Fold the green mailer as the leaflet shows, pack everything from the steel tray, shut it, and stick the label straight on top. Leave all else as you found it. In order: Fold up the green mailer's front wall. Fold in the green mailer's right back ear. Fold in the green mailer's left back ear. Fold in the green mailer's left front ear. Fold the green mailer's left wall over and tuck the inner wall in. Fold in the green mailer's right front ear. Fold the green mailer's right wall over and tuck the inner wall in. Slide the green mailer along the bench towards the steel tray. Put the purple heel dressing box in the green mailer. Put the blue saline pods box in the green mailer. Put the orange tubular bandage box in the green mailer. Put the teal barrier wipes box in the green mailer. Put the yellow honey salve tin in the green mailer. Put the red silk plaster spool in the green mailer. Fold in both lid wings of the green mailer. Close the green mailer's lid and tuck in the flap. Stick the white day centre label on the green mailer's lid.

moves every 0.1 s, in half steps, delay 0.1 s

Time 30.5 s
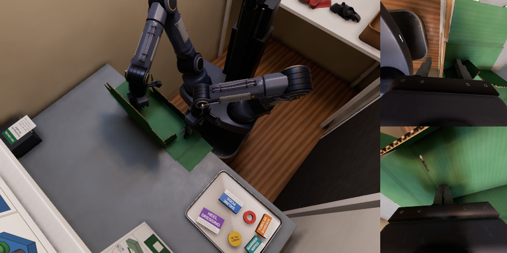C566 R442735379483598492548502412002e474655455 L505734355492599491431488428053e585656360

L447488542511500491500
L457490540507500493500
L467492537
L479494534
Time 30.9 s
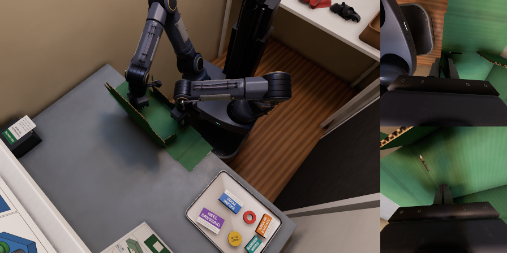C566 R442735379483598492548501412002e474655455 L494732363499600499431499428019e570658357

L490496521
hold
hold
hold
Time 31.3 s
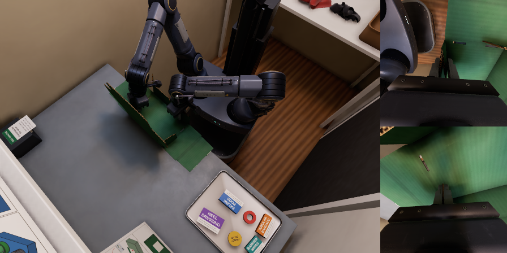C566 R442735379483598492548502412002e474655455 L491731367500600500431500428019e567659358

hold
L498502498
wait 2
L498500498
hold
